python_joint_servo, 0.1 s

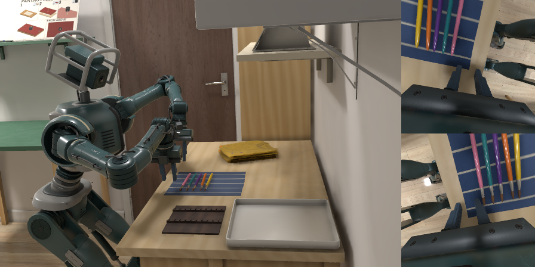R joints 78 37 -72 123 88 -92 -5, 356 -69 52, 1 20 -98, 100 0 1, 30. L joints 118 52 -115 128 -72 64 -21, 349 135 62, -1 -26 -97, -100 0 1, 30. Torso joints 257. Base. Camera 775 -1588 591, -18 95 -24, 98 17 -6
right.servo_j([1.366, 0.640, -1.264, 2.142, 1.541, -1.612, -0.094])
right.gripper.move(0.030)
left.servo_j([2.066, 0.902, -2.015, 2.230, -1.254, 1.109, -0.367])
left.gripper.move(0.030)
torso.move(0.257)
base.move(0.000, 0.000, 0.000)

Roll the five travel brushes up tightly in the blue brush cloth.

right.servo_j([1.328, 0.731, -1.226, 2.194, 1.561, -1.560, -0.140])
left.servo_j([2.035, 0.820, -2.005, 2.222, -1.283, 1.063, -0.293])
